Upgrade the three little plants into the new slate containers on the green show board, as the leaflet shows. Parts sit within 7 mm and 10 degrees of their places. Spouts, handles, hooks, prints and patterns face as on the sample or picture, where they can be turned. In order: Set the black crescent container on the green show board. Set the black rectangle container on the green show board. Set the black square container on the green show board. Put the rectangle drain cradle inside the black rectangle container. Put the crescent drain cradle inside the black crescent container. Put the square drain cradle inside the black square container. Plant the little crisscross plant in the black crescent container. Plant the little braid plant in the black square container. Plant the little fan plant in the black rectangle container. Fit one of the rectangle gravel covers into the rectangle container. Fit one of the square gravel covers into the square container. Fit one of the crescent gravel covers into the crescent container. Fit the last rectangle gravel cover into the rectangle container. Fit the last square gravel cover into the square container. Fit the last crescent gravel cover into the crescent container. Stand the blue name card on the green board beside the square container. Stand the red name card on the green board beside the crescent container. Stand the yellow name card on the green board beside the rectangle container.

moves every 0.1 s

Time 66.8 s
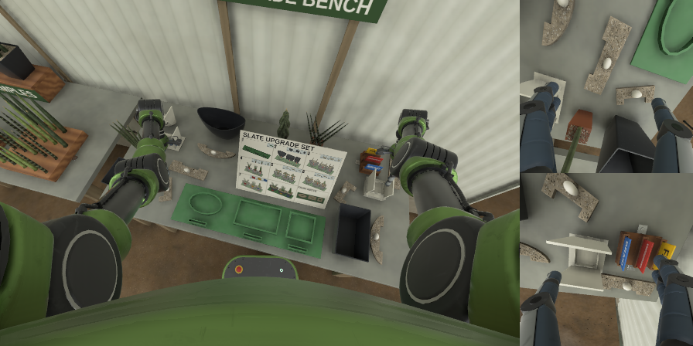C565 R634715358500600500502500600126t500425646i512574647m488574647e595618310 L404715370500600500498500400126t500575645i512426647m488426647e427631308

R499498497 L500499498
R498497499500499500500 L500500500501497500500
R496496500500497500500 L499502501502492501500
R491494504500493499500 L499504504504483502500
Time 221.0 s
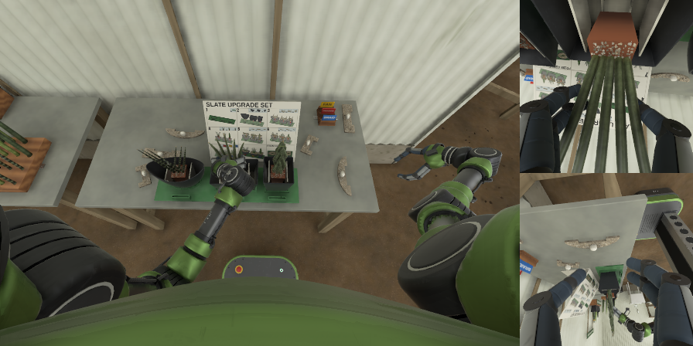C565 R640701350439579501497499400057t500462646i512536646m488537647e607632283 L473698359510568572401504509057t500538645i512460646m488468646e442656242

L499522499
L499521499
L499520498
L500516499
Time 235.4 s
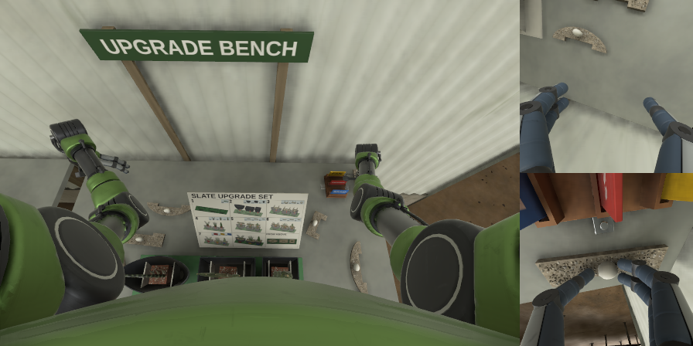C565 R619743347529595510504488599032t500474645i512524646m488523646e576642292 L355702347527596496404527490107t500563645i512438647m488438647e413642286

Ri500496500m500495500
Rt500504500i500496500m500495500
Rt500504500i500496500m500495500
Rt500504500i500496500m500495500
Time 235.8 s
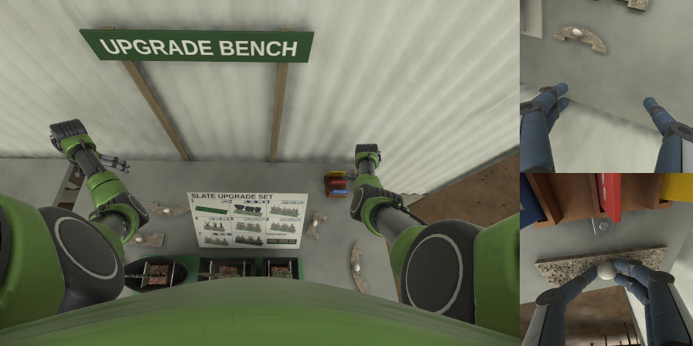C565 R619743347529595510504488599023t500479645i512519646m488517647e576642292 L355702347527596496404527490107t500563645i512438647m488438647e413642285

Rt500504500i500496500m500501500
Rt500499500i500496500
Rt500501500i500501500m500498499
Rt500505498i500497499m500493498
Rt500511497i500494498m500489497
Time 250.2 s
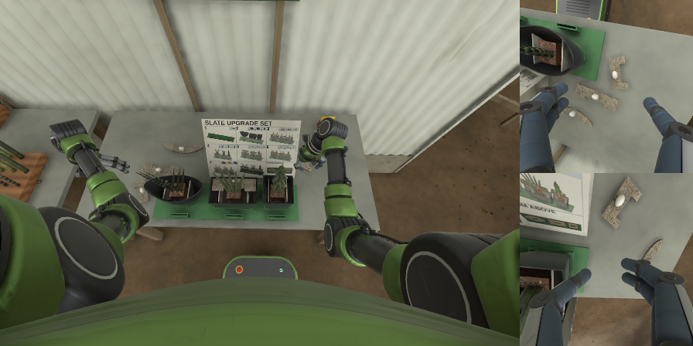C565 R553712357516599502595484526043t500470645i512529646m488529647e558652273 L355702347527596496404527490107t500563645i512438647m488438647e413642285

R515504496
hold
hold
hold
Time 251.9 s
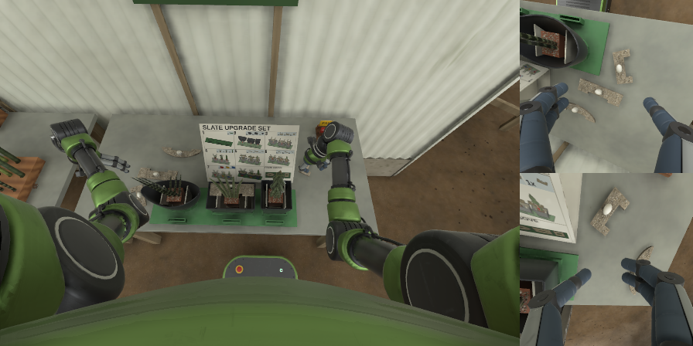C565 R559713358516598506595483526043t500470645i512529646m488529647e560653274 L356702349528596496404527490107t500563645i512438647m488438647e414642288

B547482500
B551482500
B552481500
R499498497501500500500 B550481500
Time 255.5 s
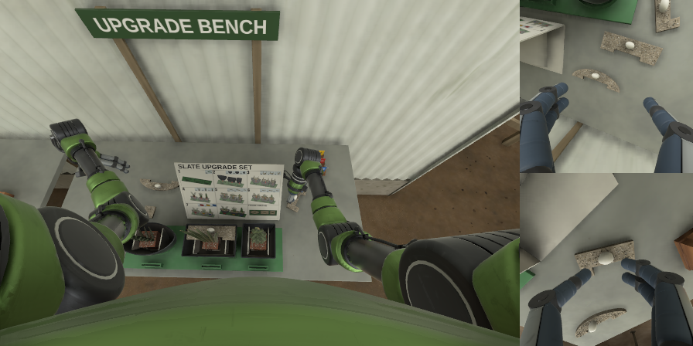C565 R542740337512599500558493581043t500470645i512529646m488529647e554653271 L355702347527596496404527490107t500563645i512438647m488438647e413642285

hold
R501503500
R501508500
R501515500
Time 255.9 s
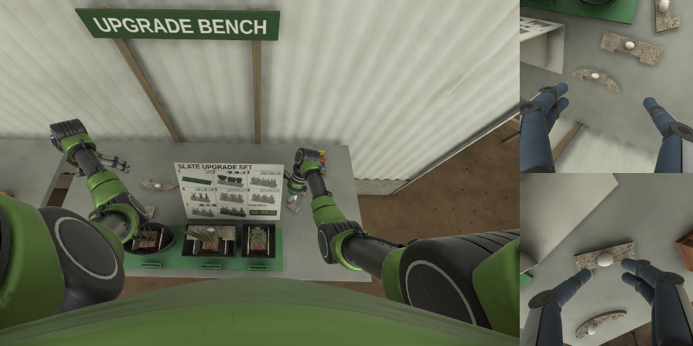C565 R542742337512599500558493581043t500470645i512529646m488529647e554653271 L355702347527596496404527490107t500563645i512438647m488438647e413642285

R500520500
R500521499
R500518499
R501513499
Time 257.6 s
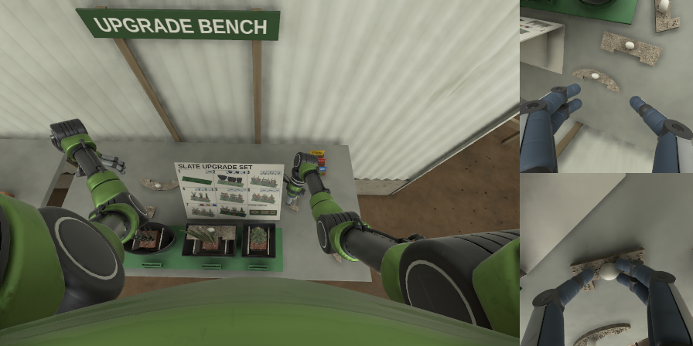C565 R542750338511599499558494581030t500474646i512521647m488521646e554651278 L356702347527596496404527490065t500541645i512457647m488459647e414642286

Rt500506500i500494500m500495500 Lt500490500i500512500m500512500
Rt500506500i500499500m500499500 Lt500495500i500510500m500505500
Rt500506500m500501500 Lt500496500i500505500m500505500
Rt500506500 Lt500498500m500502500
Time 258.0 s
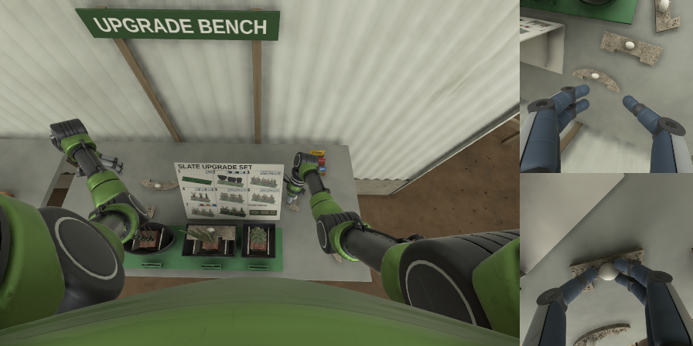C565 R542750338512599499558494581024t500478646i512519647m488519647e553651277 L355702347527596496404527490046t500532645i512469647m488468647e414642286

Rt500506500 Lt500493499i500504499m500505499
Rt500506500 Lt500498500i500503500m500502500
Rt500506500 Lt500501500i500501500m500501500
Rt500502499i500498499m500499499 Lm500499500
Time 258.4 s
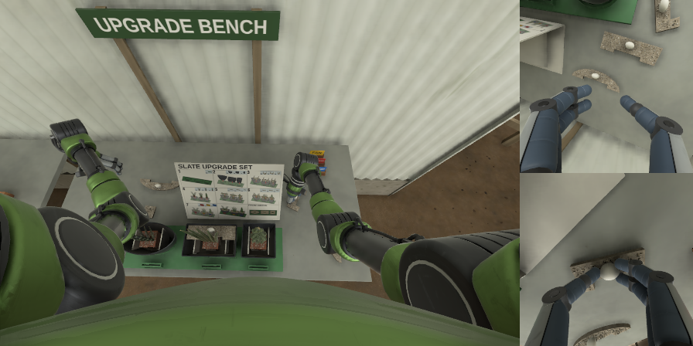C565 R542750338512599499558494581020t500483646i512520647m488520647e554651277 L356702347527596496404527490041t500529645i512471647m488472646e414642286

Rt500506497i500493498m500494498 Lm500499500
Rt500511495i500489496m500490497
Rt500514494i500487496m500488497
R501498499 L502500499
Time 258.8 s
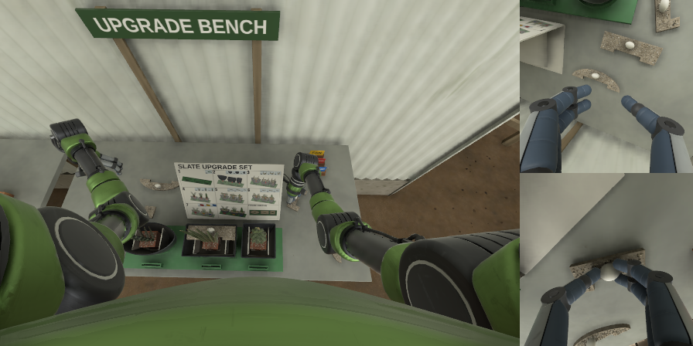C565 R542750338512599499558494581017t500484645i512518646m488518646e553651277 L355702347527596496404527490042t500530645i512471647m488471646e414642286

R501494499i500490497m500490497 L504503499500500501500
R502486498500502500500 L508510501501500502500
R504477496500505500500 L514518502502500504500
R507467493501512501500 L522530504503500506500
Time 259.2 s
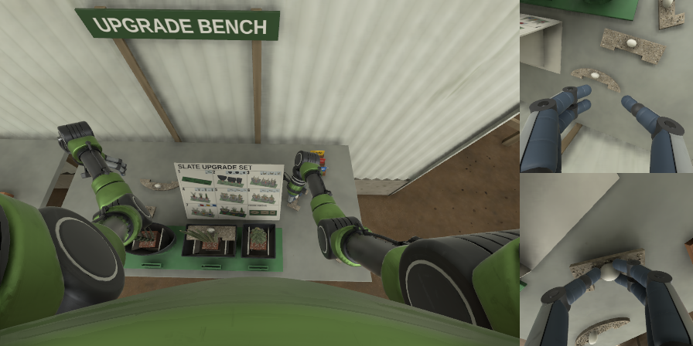C565 R542745337512599499561494579016t500485645i512517646m488518646e554652274 L358706348525597497404524490042t500530645i512471647m488471646e415643284

R511457486501522501500 L531542505505501508500
R511449480502530502500 L538553507507501510500
R506443473502535501500 L543560507508502511500
R494441469501536501500 L542560506509502511500
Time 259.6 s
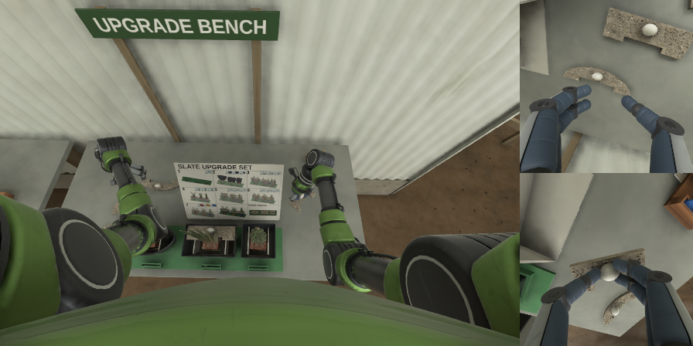C565 R545731332510599498581493559016t500485645i512517646m488518646e556656258 L368721350515599503402516492042t500530645i512471647m488471646e424648279

R479441466500535501500 L537555504508502509500
R464446466499532501500 L527544502507501507500
R451453466498529500500 L515531501
R442464466498526500500 L506518500
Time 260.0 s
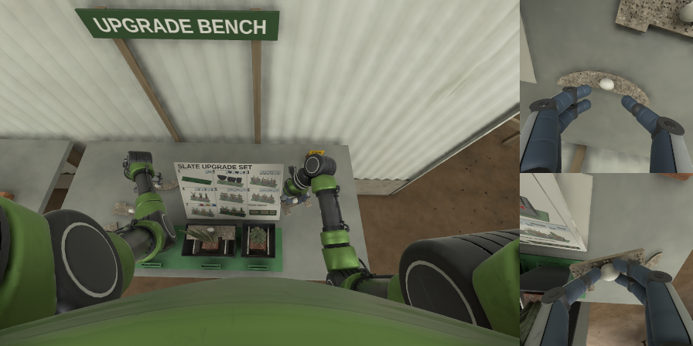C565 R532710320508599494598493520016t500485645i512517646m488518646e557657243 L378739352506599510400507495042t500530645i512471647m488471646e430651276

R437474465498524500500 L502508499
R435485463498522500500
R435493461499520500500 L501500499
R442502461500517500500
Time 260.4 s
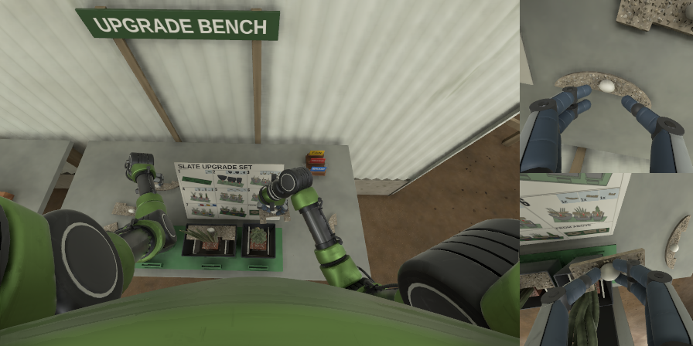C565 R511705307508599490600492495016t500485645i512517646m488518646e561656235 L379740352506599511400507495042t500530645i512471647m488471646e431651277

R453510463500513501500
R468515470500509501500
R483516479
R494512488
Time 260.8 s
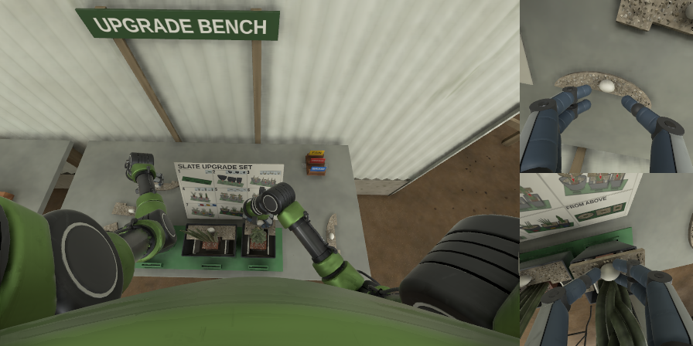C565 R500710298506599489599492485016t500485645i512517646m488518646e566655233 L379740352506599511400507495042t500530645i512471647m488471646e430651277

R499507495
Rm500489496
hold
hold
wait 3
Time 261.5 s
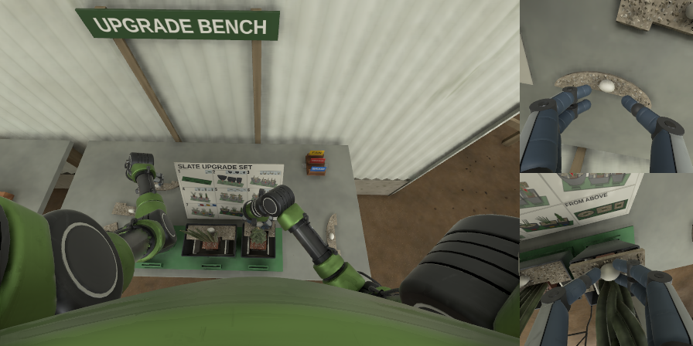C565 R500711298506599489599493485016t500485645i512517646m488518646e566655232 L379740352506599511400507495042t500530645i512471647m488471646e430651277

L501498499
hold
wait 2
R500500498 L501503499
R500502497 L501508498500501500500
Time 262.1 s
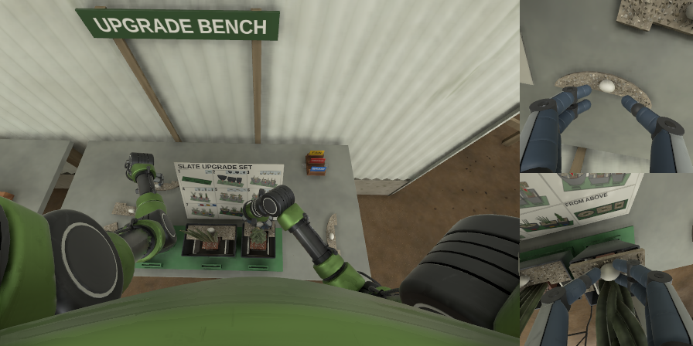C565 R500711298506599489599493485016t500485645i512517646m488518646e566655232 L379741352506599511400507495042t500530645i512471647m488471646e430651277

R499505495499500501500 L501514498
R499508493 L500519498
R499511493 L500519499
R500512494 L500517499
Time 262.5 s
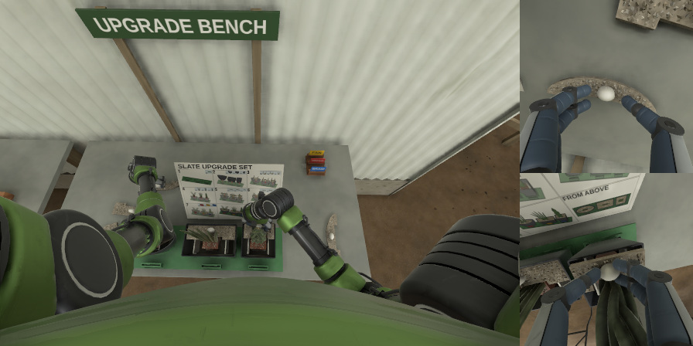C565 R499714296505599488599493485016t500485645i512517646m488518646e567655232 L379747352507599510400507495042t500530645i512471647m488471646e429649280

R500512497 L501512499
R501511498 L501508499
R501509499 L501504499
R501508499
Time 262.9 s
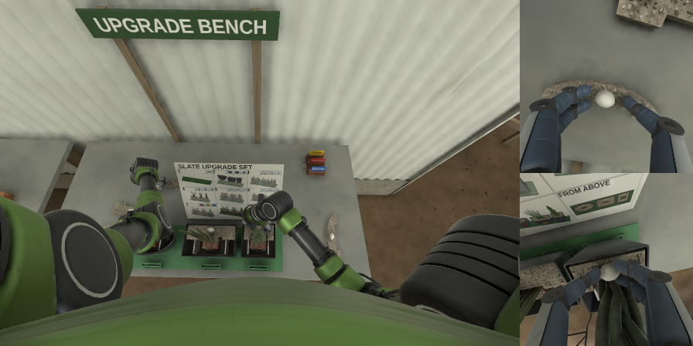C565 R499718295505599488599493485016t500485645i512517646m488518646e567655232 L379750352507599510400507495042t500530645i512471647m488471646e428648282

R501506499t500512496
R500504500
R500502500
L501500499501500500500
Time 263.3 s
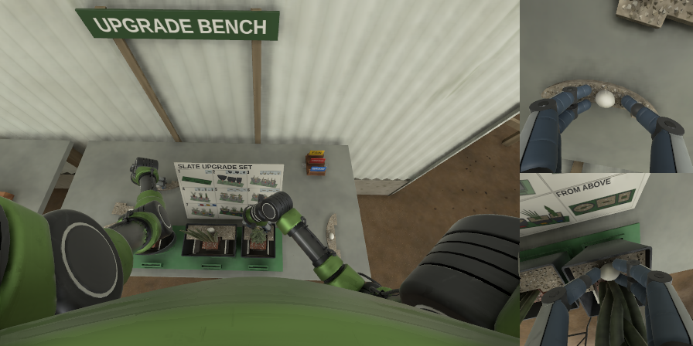C565 R499720296505599488599493485016t500485645i512517646m488518646e567655232 L378750352506599510400507495042t500530645i512471647m488471646e427648282

hold
Lt500501501
hold
hold
R501500499t500506498i500495499m500494498 Lt500495500i500505500m500505500
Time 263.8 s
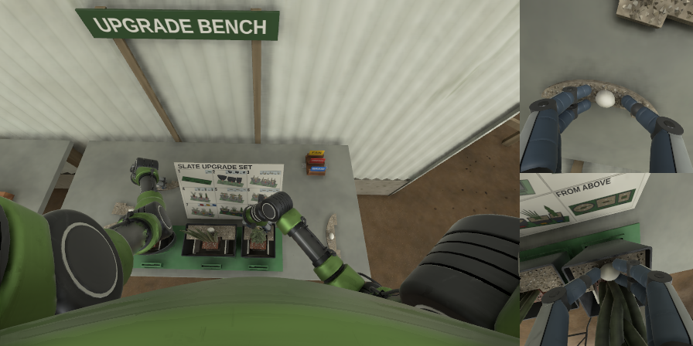C565 R499720296505599488599493485016t500484645i512517646m488518646e567655232 L378750352506599511400507495042t500530646i512471647m488471646e428648282

Rt500499500i500499500m500499500
Rt500499500i500501500m500502500 Lt500494500i500505500
Rt500498500i500503500m500503500 Lt500494500i500505500m500504500
Rt500497500i500504500m500504500 Lt500495500i500505500m500504500
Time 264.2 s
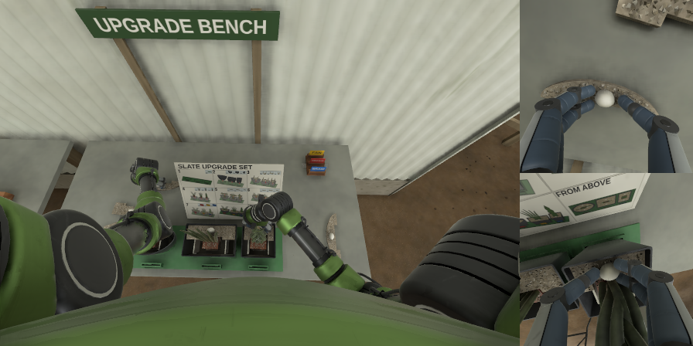C565 R499720296505599488599493485021t500482645i512520647m488521647e567655232 L379750352506599511400507495030t500524646i512477647m488477646e428648282

Rt500490500i500508500m500508500 Lt500494500i500505500m500504500
Rt500490500i500508500 Lt500494500i500505500m500504500
Rt500493500i500504500m500503500 Lt500494500i500505500m500504500
Rt500496500 Lt500494500i500505500m500504500
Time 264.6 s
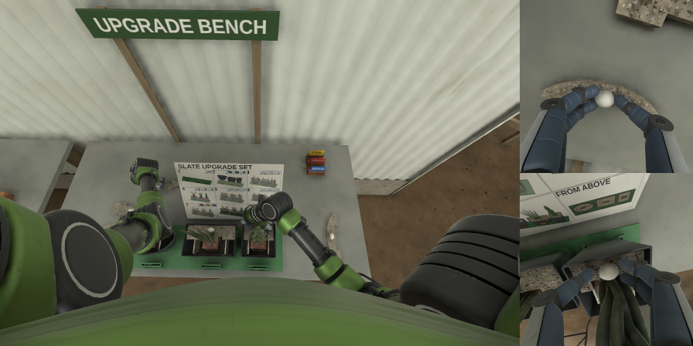C565 R499720296505599488599493485037t500473645i512527647m488527647e567655232 L378750352506599511400507495020t500519646i512482647m488481646e428648282

Lt500499500i500501500m500504501
Rt500498500 L501500499t500498499i500502499m500501500
Lt500493497i500506498m500504498
Lt500487495i500510497m500507497
Lt500484494i500512496m500510496
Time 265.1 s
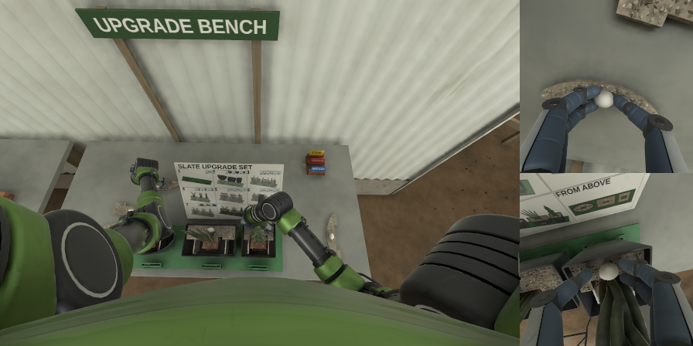C565 R499720296505599488599493485038t500472645i512526647m488526647e567655232 L379750352506599511400507495017t500517645i512484647m488482646e428648282

R500498500 L501497499
R501494500t500500501 L501493499t500487495
R501487503 L503485502500498500500m500511496
R501479506t500501500 L507477507499493499500
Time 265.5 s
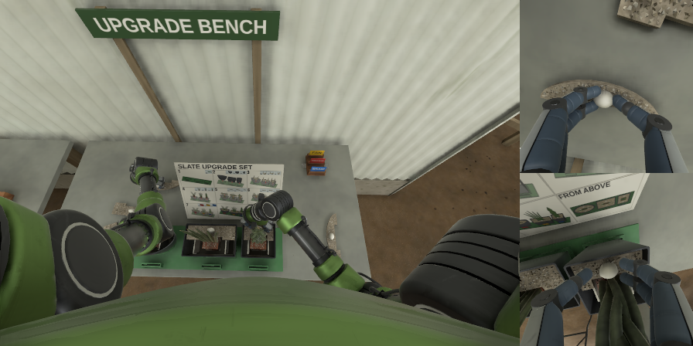C565 R499717296505599488599493485038t500471646i512526647m488526647e567655232 L379748352506599511400507494016t500516645i512484647m488482646e429649280

R507470512500501501500 L517471516498485497500
R519461518500502502500 L528467528497474495500
R533456525501504503500t500501500 L540467537497466495500
R545455528503505505500 L549469540497461495500
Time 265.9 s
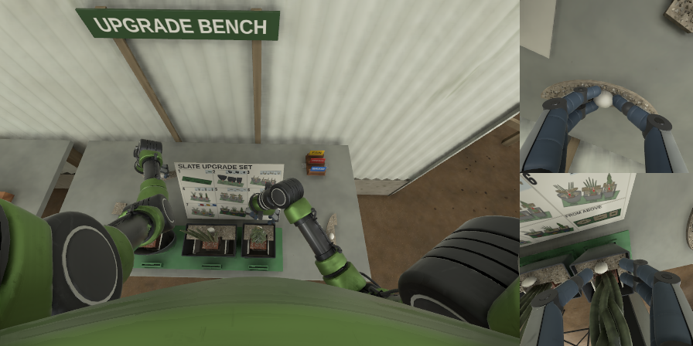C565 R504706302503599489598495483037t500472646i512526647m488526647e565655232 L387739360508599511405511470016t500516645i512484647m488482646e430647287

R554457529504506505500 L556471538497459497500
R559458528505507506500 L562473535498458498500
R561460527505508506500 L567475531498458500500
R562460526506508506500 L570477526499458501500
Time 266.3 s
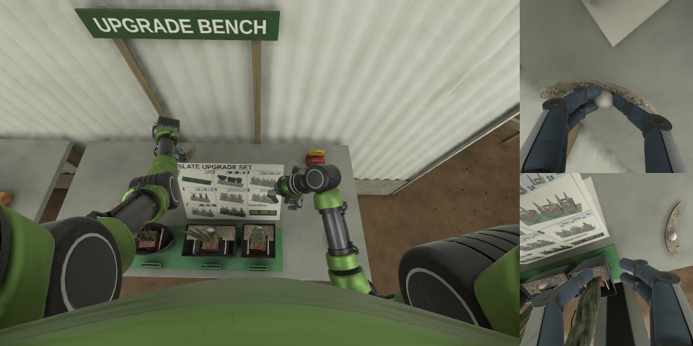C565 R525690313493600495596505474037t500473646i512526647m488526647e560655228 L409729374504599512435512425016t500516645i512484647m488482646e434639300

R563461525508509506500 L573478522499458501500
R563462524510509506500 L576478519500458501500
R564462522512510506500 L579478516501458501500
R565463519514511506500 L580477514501458501500
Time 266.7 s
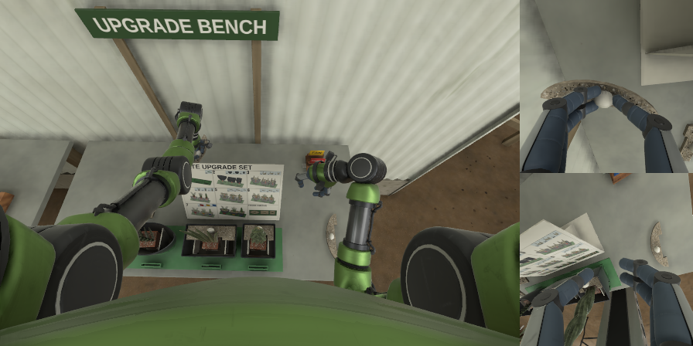C565 R546677321485599507592516465037t500473646i512526647m488526647e554656231 L434722381496599513478511403016t500516645i512484647m488482646e442633310

R567463515516512506500 L581476513501458501500
R568463512519513506500 L581474511501459501500
R568464509522515506500 L580472509501460500500
R568464506525517506500 L579469506501461500500
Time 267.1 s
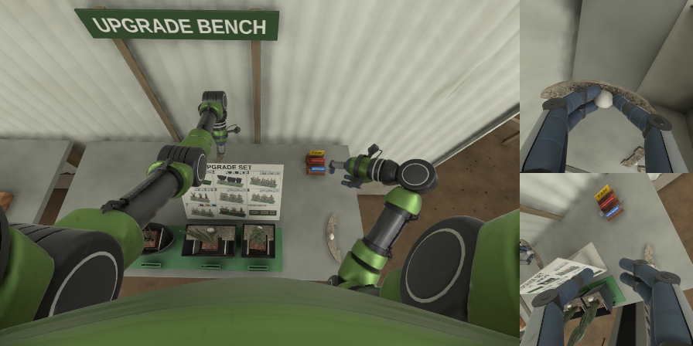C565 R568665326481593532584533456037t500473646i512526647m488526647e550656236 L461714385488599510524513404016t500516645i512484647m488482646e452628314

R568465503527519506500 L578467503501461499500
R568465500528520505500 L578464499500462499500
R567466498529520505500 L576463495499463499500
R567466497531521504500 L575462491498464499500
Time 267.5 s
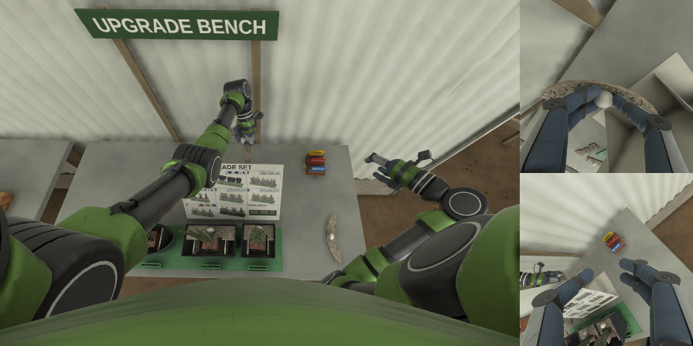C565 R591653328486576564571553453037t500473646i512526647m488526647e547656239 L487702385485599504563513423016t500516645i512484647m488482646e462627314

R563468496530520504500 L574461487498465498500
R555472495526518504500 L574461485498465498500
R543478495521514503500 L572461483497465498500
R529485496514510502500 L572460482497465498500
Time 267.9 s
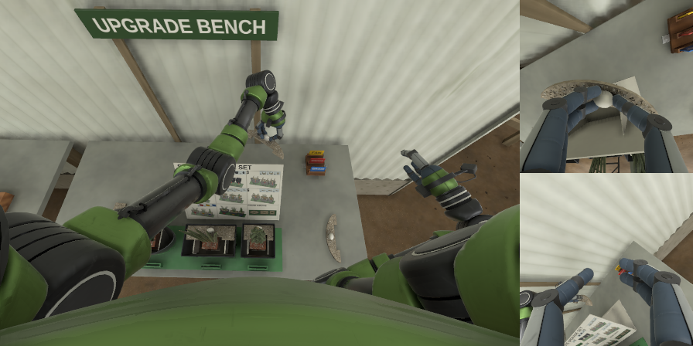C565 R609643327497553585559569459037t500473646i512526647m488526647e546656241 L512689380486599495589510455016t500516645i512484647m488482646e470627311

R516490498509506501500 L571459481497465498500
R507495499 L570459480497466497500
L565462480497468497500
L558466482497471497500
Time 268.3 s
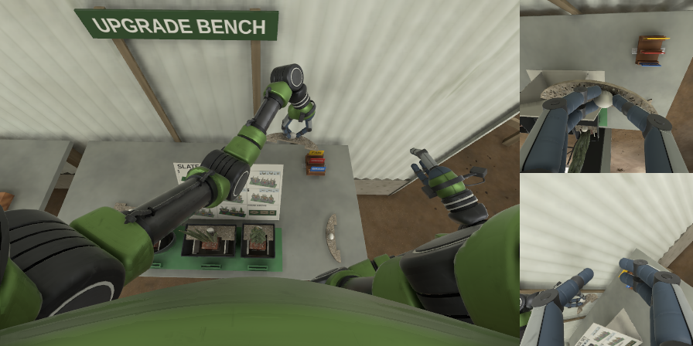C565 R613642327500548588557572460037t500473646i512526647m488526647e547656242 L536676374492599488599507492016t500516645i512484647m488482646e479627307

L545472485498477497500
L531480489499484498500
L517488493499490498500
hold
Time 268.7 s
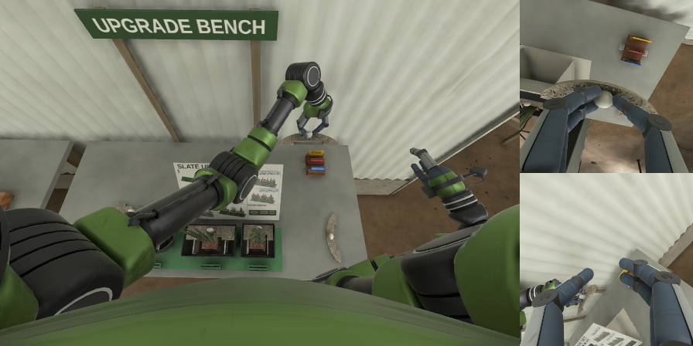C565 R613642327500548588557572460037t500473646i512526647m488526647e546656242 L547670371497599485599505510016t500516645i512484647m488482646e483626306

hold
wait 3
L499499498
R498499498
R497498499 L497499498
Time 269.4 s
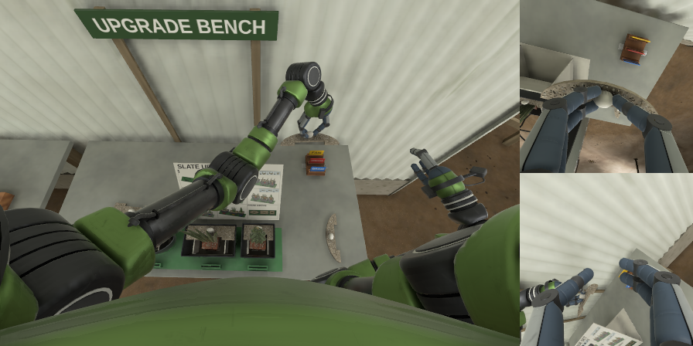C565 R613642327500548587557572460037t500473646i512526647m488526647e546656242 L547670370497599485599504511016t500516645i512484647m488482646e483626305

L497499498
R497498499 L497499498
hold
Lt500488496m500512495
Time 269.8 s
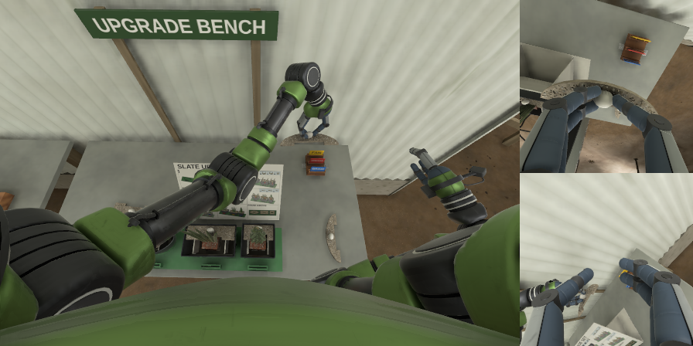C565 R612641327500548587557572460037t500473646i512526647m488526647e546656241 L547670370497599485599504511016t500516645i512484647m488482646e483626305

hold
hold
B500501500
B499505500
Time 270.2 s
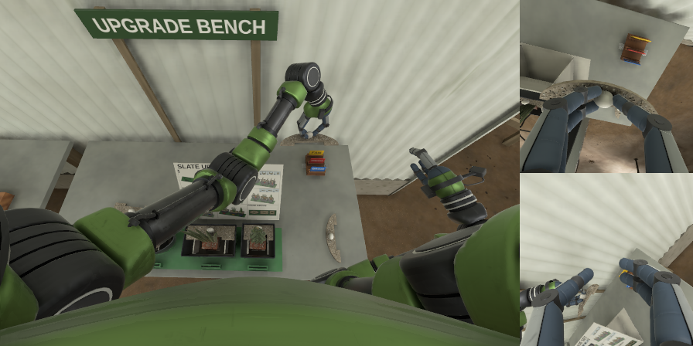C565 R612642327500548587557572460037t500473646i512526647m488526647e546656241 L547670370497599485599504511016t500517645i512485646m488483646e483626305

B497511500
B494518500
B493524500
R495498497 B491530500
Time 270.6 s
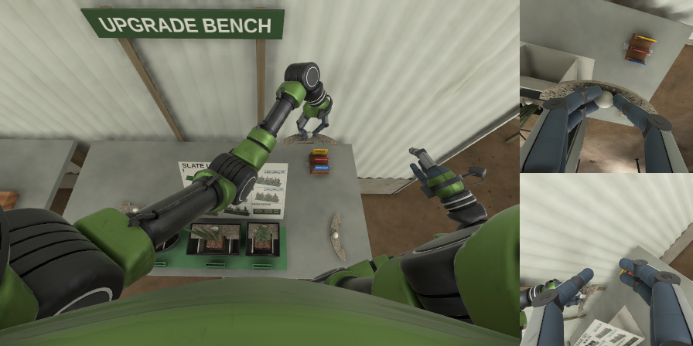C565 R611642327500549587557572460037t500473646i512526647m488526647e544656241 L545670370497599485599505511016t500517645i512485646m488483646e481627304

B490535500
B488540500
B487545500
B486550499
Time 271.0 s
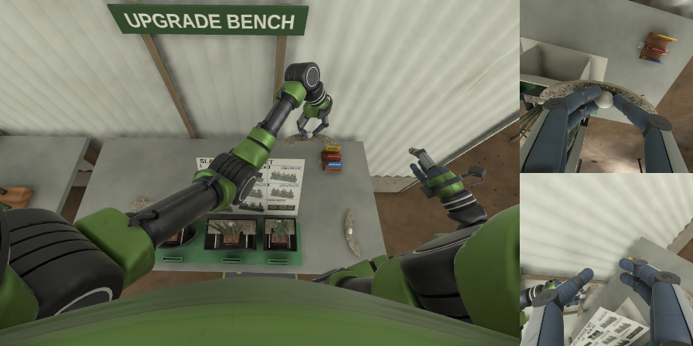C565 R612642327500548587557572460037t500473646i512526647m488526647e545656241 L546670370497599485599505511016t500517645i512485646m488483646e482627305

B485554499
B483558500
B482561500
B481564500
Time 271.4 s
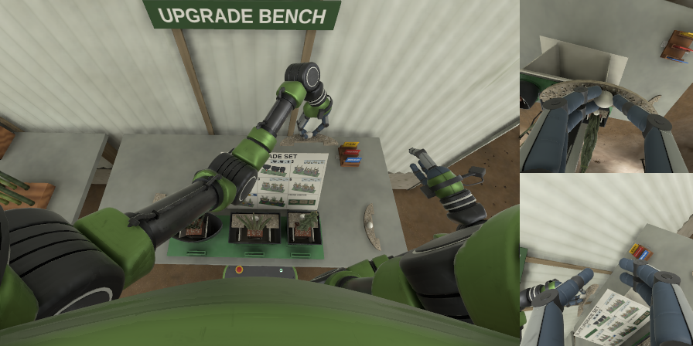C565 R611642327500549587557572460037t500473646i512526647m488526647e542656240 L546670370497599485599505511016t500517645i512485646m488483646e479627304

B481567500
B480569500
B480570500
B480571500
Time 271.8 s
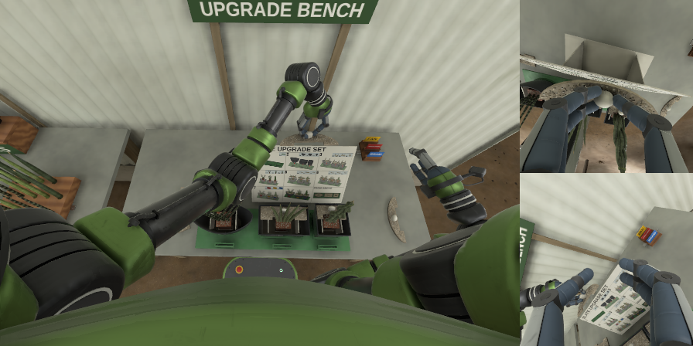C565 R612642327500548587557572460037t500473646i512526647m488526647e546656241 L546670370497599485599504511016t500517645i512485646m488483646e483626305

B480572500
B479572499
B479571499
B479570500
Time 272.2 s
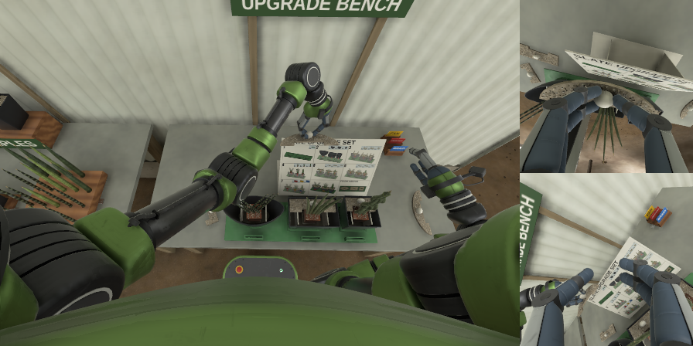C565 R612642327500549587557572460037t500473646i512526647m488526647e542656240 L547670370497599485599504511016t500517645i512485646m488483646e480626304

B480569500
B481567500
B482564500
B483560500
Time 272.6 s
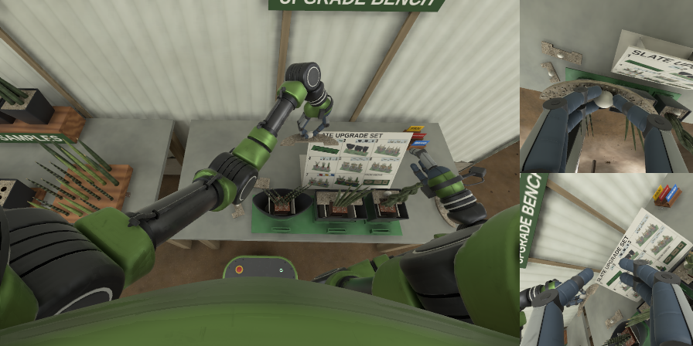C565 R612642327500548588557572460037t500473646i512526647m488526647e547656242 L547670370497599485599504511016t500517645i512485646m488483646e484626305

B483557500
B484553500
B486549499
B488544499
